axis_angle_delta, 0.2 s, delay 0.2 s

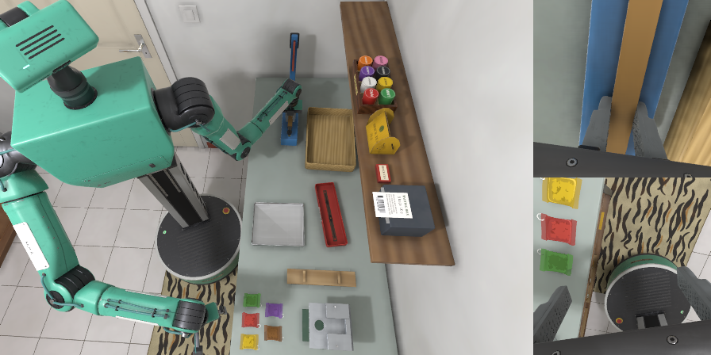R 570 74 195, 0 0 -100, 0 -100 0, 110. L -189 693 84, 1 1 -100, 43 90 1, 22. Base. Camera 678 285 1229, -45 13 -88, 35 94 -4

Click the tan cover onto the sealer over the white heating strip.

right position: 0.0 0.0 0.0
left position: 0.0 0.0 -0.8; gripper: 0.1
base: 0.0 0.0 0.0
